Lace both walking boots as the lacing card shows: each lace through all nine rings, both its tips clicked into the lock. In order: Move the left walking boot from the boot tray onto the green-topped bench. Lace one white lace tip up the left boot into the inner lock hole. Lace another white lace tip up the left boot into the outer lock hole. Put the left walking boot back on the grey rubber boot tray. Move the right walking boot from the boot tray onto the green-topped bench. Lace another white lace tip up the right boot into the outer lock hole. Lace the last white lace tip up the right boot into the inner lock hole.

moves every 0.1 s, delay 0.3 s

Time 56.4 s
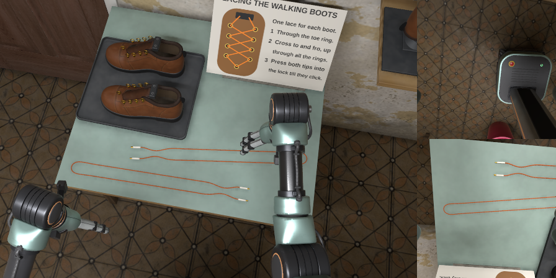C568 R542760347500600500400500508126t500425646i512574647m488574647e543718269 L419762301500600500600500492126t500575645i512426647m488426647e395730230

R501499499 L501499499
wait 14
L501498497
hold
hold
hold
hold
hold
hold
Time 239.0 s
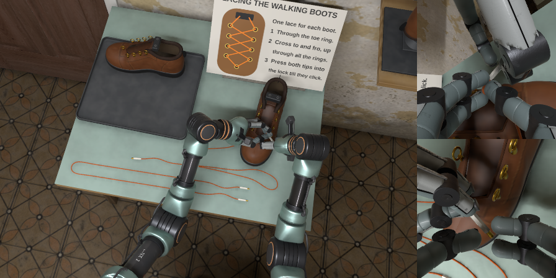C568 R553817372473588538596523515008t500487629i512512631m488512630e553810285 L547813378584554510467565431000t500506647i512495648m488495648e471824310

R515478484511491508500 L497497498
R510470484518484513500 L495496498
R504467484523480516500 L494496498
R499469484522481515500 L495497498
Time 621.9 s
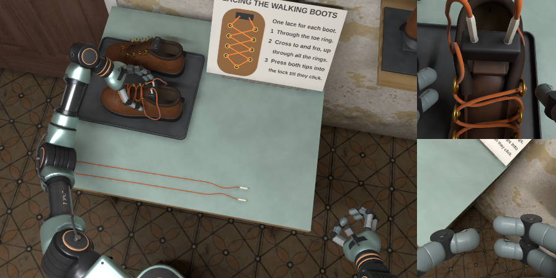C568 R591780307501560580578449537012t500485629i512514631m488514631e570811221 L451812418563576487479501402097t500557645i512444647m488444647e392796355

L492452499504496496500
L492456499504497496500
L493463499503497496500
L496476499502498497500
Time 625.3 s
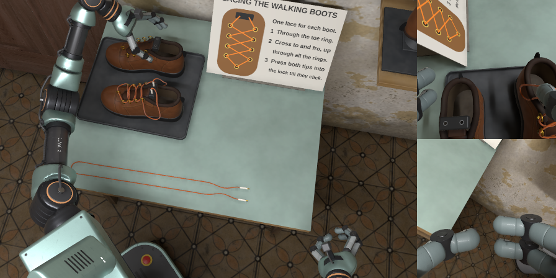C568 R580780296520560578584449517012t500485629i512514631m488514631e539811217 L462782446568572485469509405100t500559645i512443647m488442647e395783394

L485500512501495501500
L494500504
hold
L500499499500500500500
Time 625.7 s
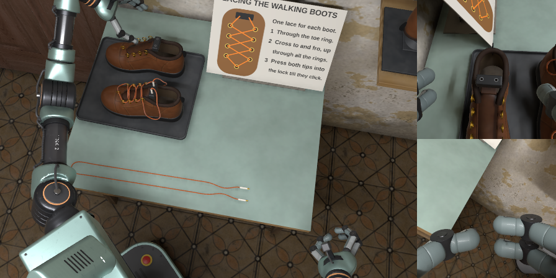C568 R580780296520560578584449517012t500485629i512514631m488514631e539811217 L449782462570571495482510402100t500559645i512442647m488442647e396777395

hold
hold
L501504498499500501500
L503512497498501502500
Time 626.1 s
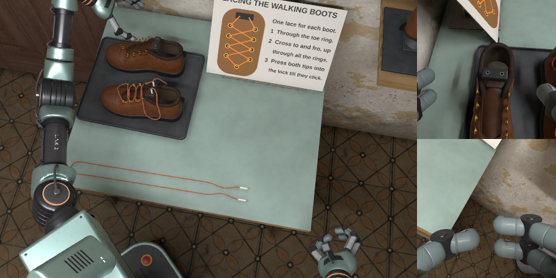C568 R580780296520560578584449517012t500485629i512514631m488514631e539811217 L448782464569572496484510402100t500559645i512442647m488442647e396776396

L506525497497502503500
L508534497496503503500
L509539497496503503500
L508539497496503504500
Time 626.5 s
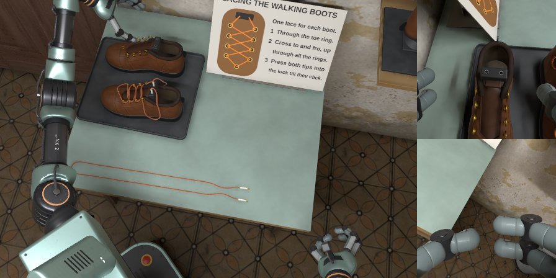C568 R580780296520560578584449517012t500485629i512514631m488514631e539811217 L449785463568573495484508402100t500559645i512442647m488442647e397777396

L507537497497502503500
L506535496498502502500
L504532497
L503528498
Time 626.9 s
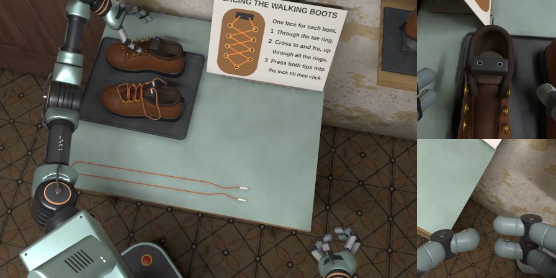C568 R580780296520560578584449517012t500485629i512514631m488514631e539811217 L452803462564576487479501402100t500559645i512442647m488442647e401782395

L503521498
L502513498
L501505498
hold
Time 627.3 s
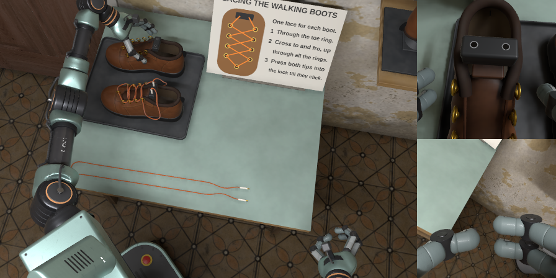C568 R580780296520560578584449517012t500485629i512514631m488514631e539811217 L454816462563577485478500403100t500559645i512442647m488442647e401787394

hold
Lt500494500i500504500m500504500
Lt500487500i500512500m500511500
Li500512500m500512500
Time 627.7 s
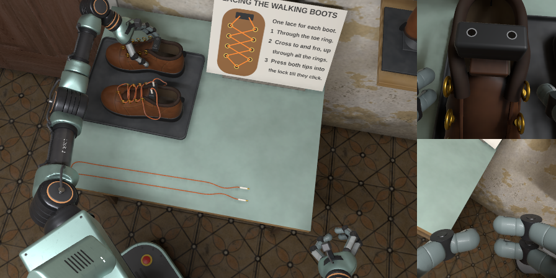C568 R580780296520560578584449517012t500485629i512514631m488514631e539811217 L455819462563577486478500403100t500559645i512442647m488442647e400788394

Lt500492500i500512500m500511500
Li500512500m500512500
Lt500497500i500512500m500512500
Lt500495500i500499500m500499500
